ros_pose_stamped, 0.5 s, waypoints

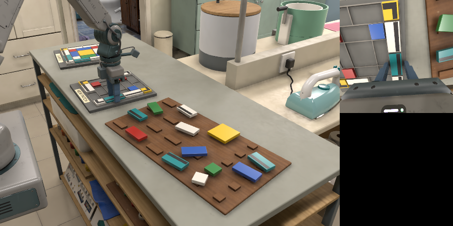R 473 265 30, 0 0 -100, 4 -100 0, 43. Base. Camera 158 -732 561, 41 76 -51, 88 -48 0
pose: {position: {x: 0.4734, y: 0.2652, z: 0.0295}, orientation: {x: -1.000, y: -0.018, z: 0.001, w: 0.001}}
gripper: {position: 0.0435}
base: {forward: 0.0000, left: 0.0000, turn_left: 0.000}

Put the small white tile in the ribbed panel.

pose: {position: {x: 0.4759, y: 0.2360, z: 0.0568}, orientation: {x: -0.999, y: -0.035, z: 0.001, w: 0.002}}
base: {forward: -0.0002, left: 0.0000, turn_left: 0.000}
